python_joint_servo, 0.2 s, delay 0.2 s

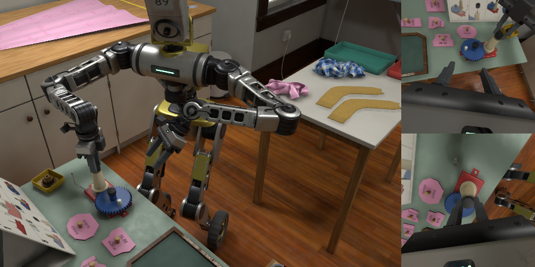R joints 81 25 -76 89 -98 100 136, 474 -88 134, 0 0 -100, -96 -28 0, 27. L joints 79 60 -78 135 63 -59 -143, 414 103 179, 50 -46 -73, -68 -73 0, 60. Torso joints 340. Base. Camera 1176 589 931, -74 -31 -59, -39 92 0
right.servo_j([1.416, 0.439, -1.325, 1.562, -1.715, 1.745, 2.377])
right.gripper.move(0.027)
left.servo_j([1.371, 1.048, -1.360, 2.358, 1.098, -1.038, -2.490])
left.gripper.move(0.060)
torso.move(0.340)
base.move(0.000, 0.000, 0.000)

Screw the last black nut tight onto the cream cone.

right.servo_j([1.416, 0.439, -1.325, 1.562, -1.715, 1.745, 2.386])
right.gripper.move(0.045)
